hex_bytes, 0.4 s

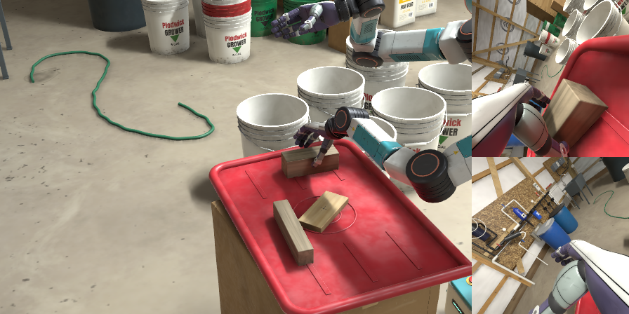R 103 641 1696, -74 19 -64, -61 20 77, 93, tips 15 -10 122, 21 103 119, 4 105 123, -13 105 119, -28 101 98. L 163 1053 1733, -47 88 0, 23 12 -97, 77, tips 15 -4 123, 21 -95 121, 4 -97 123, -12 -96 119, -28 -96 101. Camera 1716, -3 52 85, 100 5 0

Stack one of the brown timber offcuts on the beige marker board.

80080080080080080000080080080080080080080080080080080080080080080084681488E8008008002718007EB7FB8008488118008158007F47FF8007FF84A828
